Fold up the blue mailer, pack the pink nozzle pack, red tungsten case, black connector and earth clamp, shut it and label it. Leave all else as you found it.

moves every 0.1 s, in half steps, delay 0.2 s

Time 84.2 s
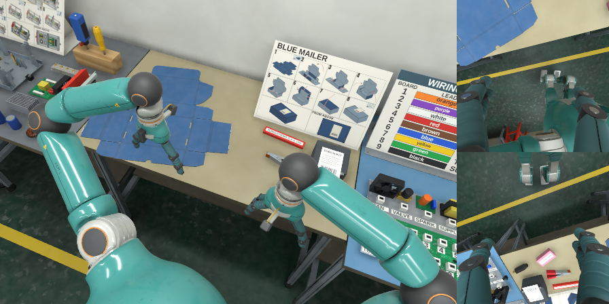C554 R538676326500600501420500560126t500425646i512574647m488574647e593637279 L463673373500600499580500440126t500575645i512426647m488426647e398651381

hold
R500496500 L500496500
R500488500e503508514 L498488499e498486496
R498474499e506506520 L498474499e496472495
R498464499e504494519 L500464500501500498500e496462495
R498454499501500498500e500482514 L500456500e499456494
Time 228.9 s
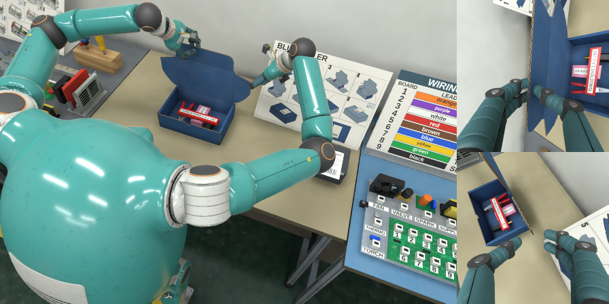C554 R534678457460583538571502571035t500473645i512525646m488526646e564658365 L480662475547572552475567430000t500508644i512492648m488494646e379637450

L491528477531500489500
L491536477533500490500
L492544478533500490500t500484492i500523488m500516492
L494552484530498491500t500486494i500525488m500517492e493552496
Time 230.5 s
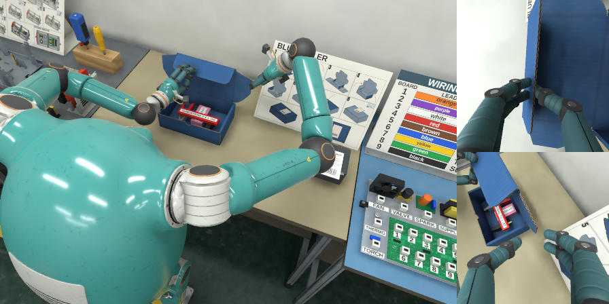C554 R534678457460583538571502570035t500473645i512525646m488526646e564658365 L479683469557490581504600509000t500506644i512491648m488489647e374673442

L501516503499500502500e504498500
L497500493487500506500
L494484484480498509500
L492472483475498510500
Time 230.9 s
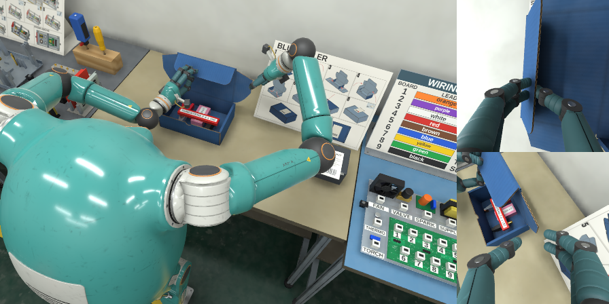C554 R534678457460583538571502571035t500473645i512525646m488526646e564658365 L479684470558486581506599513000t500506644i512491648m488489647e374673442

L494462487471500512500t500480488i500515493m500517493
L497458493474500511500e500450519
L499462497479500510500t500485491i500512495m500512495e502452518
L501470503481500507500t500496498i500505498m500504498
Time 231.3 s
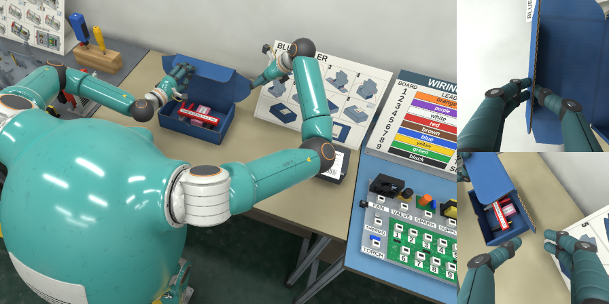C554 R535678457460583538571502571035t500473645i512525646m488526646e564658365 L478677467558504582499600495000t500505644i512491648m488490647e373665445

L502478504484500506500t500502501i500501500m500499500
L501488503t500504501i500499500m500497500
L500496500496500502500t500504501i500498500m500496500
Lt500505500i500497499m500495500
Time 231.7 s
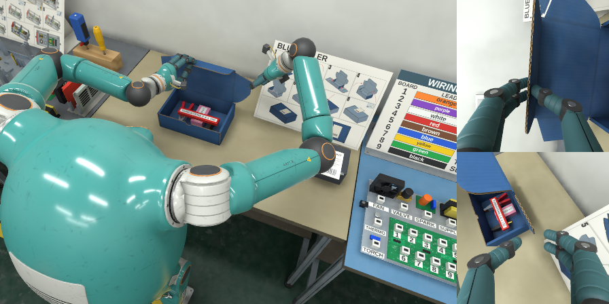C554 R535677457460583538571502570035t500473645i512525646m488526646e564658365 L478671467557518580494598483000t500506644i512489649m488489647e374659447

L498498496t500513501i500488498m500489500
L480486473491500503500t500517501i500486499m500487500
L460476455478500508500m500491500e481468504
L450484470469498504500i500494500m500495500e464462500
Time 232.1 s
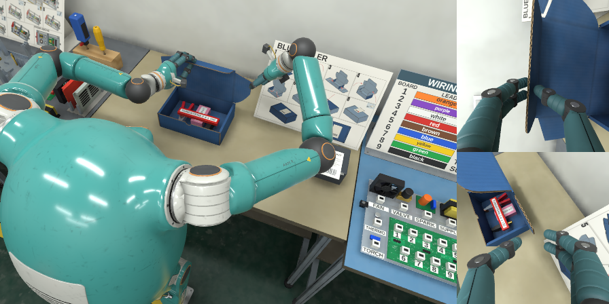C554 R535678457460583538571502570035t500473645i512525646m488526646e564658365 L477671466557520580493598481016t500515645i512483647m488482647e373658447

L450500501464496500500
L449510517462496497500
L449512520462496497500t500501500
L449512520463496498500
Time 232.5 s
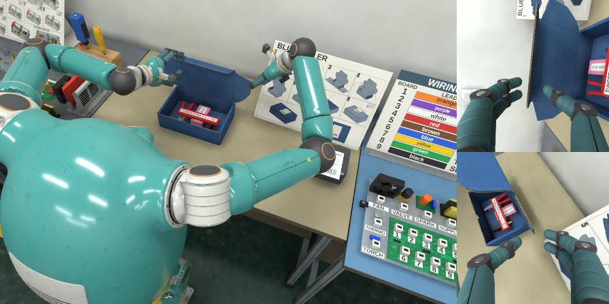C554 R534678457460583538571502571035t500473645i512525646m488526646e564658365 L467669462555539574492591458034t500526645i512474647m488475647e362651446

L449510520463496498500
L449512520461496498500
L449510520461496498500
L453512522462494497500e448462474
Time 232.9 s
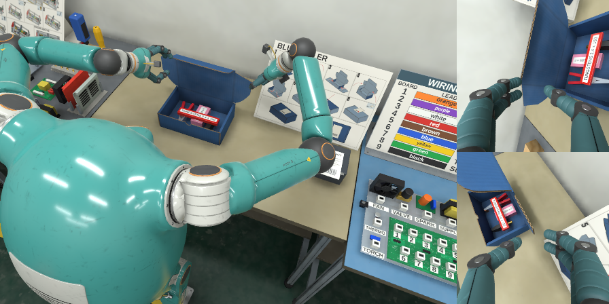C554 R535678457460583538571502571035t500473645i512525646m488526646e564658365 L454672466554559560496573432035t500527645i512474647m488475647e348645441

L459512526462494497500e460468477
L468510532462496497500
L474510536462496497500
L482514543462496497500
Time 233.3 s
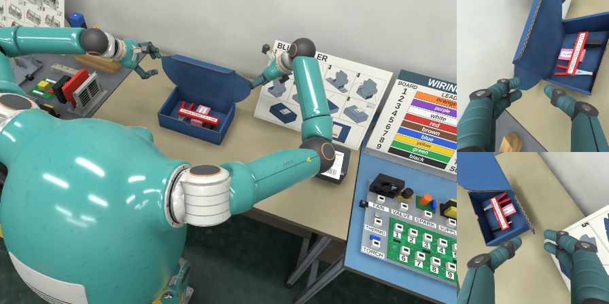C554 R534677457460583538571502570035t500473645i512525646m488526646e564657365 L446674471554571546501553415035t500527645i512474647m488475647e339638436

L490512548462496497500
L497512553463496498500
L502514556463496498500
L504514557462494497500
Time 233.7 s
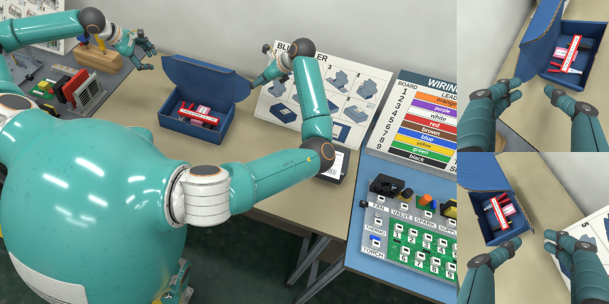C554 R534678457460583538571502570035t500473645i512525646m488526646e564658365 L442677480555580525505527404035t500527645i512474647m488475647e342639438

L503512554464494496500
L502508534479498499500
L501502510493500500500
hold
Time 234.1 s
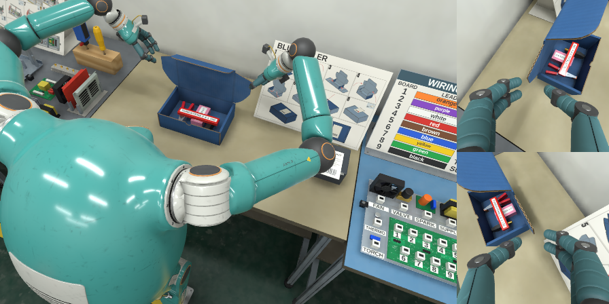C554 R535678457460583538571502570035t500473645i512525646m488526646e564658365 L443680491556583505508500400035t500527645i512474647m488475647e351643443

hold
R491514506501500498500 L509516501
R481528514502498497500 L521530501502500501500
R477534516503498499500 L528534501503500499500
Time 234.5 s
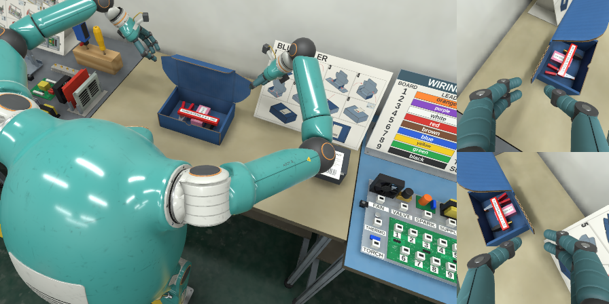C554 R534678457460583539571502570035t500473645i512525646m488526646e564658365 L443680491556583504508500400035t500527645i512474647m488475647e352643443

R477530516503498499500 L528530501
R479532515504498498500 L525532497503502499500
R479530515504500498500t500504500i500496500m500496500 L524530499503500499500t500496500i500505500m500505500
R486518507503512499500t500511500i500489500m500489500 L516520498500488500500t500489500i500512500m500511500
